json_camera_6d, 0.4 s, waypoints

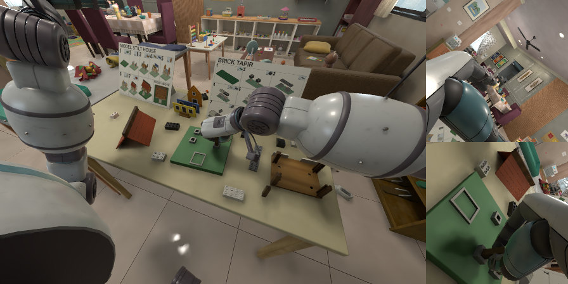R 17 -11 543, 10 26 96, -97 -19 15, 0, tips 21 46 153, 24 73 154, 9 56 79. L -370 -400 391, 31 -73 61, 94 34 -7, 119, tips 21 13 152, 30 -130 154, 6 -130 154. Base. Head 34 48. Camera 457, 0 -68 -74
{"right": {"position": [0.017, -0.011, 0.543], "rotation": [-0.223, 0.947, -0.232, -0.970, -0.192, 0.150], "gripper": 0.000, "thumb": [0.021, 0.046, 0.153], "index": [0.024, 0.073, 0.154], "middle": [0.009, 0.056, 0.079]}, "left": {"position": [-0.370, -0.400, 0.391], "rotation": [0.155, -0.598, -0.786, 0.938, 0.338, -0.073], "gripper": 0.119, "thumb": [0.021, 0.013, 0.152], "index": [0.030, -0.130, 0.154], "middle": [0.006, -0.130, 0.154]}, "base": [0.000, 0.000, 0.000], "head": [0.589, 0.831]}

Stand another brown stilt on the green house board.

{"right": {"position": [0.017, -0.009, 0.547], "rotation": [-0.235, 0.943, -0.236, -0.965, -0.198, 0.169], "gripper": 0.000, "thumb": [0.023, 0.061, 0.148], "index": [0.026, 0.059, 0.149], "middle": [0.009, 0.055, 0.080]}, "left": {"position": [-0.369, -0.401, 0.392], "rotation": [0.155, -0.599, -0.786, 0.938, 0.339, -0.073], "gripper": 0.119, "thumb": [0.021, 0.013, 0.152], "index": [0.030, -0.130, 0.154], "middle": [0.006, -0.130, 0.154]}, "base": [0.000, 0.000, 0.000], "head": [0.589, 0.831]}
